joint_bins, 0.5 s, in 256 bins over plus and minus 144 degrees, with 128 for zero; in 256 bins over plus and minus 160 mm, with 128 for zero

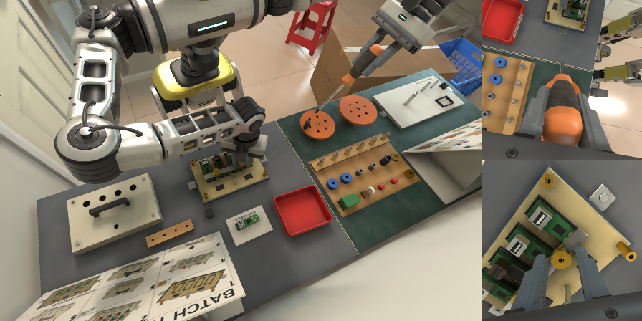R joints 92 21 -103 114 -94 78 135, 336 -29 847, 0 0 -100, 66 75 0, 31. L joints 96 76 -66 108 127 -100 -51, 350 271 1086, -4 -49 -87, -100 8 0, 29. Torso joints 361. Base. Camera 607 -212 1451, -40 26 -88, 48 88 5

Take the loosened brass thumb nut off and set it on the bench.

128 128 128 128 128 128 128 1 128 128 128 128 128 128 128 3 128 128 128 128
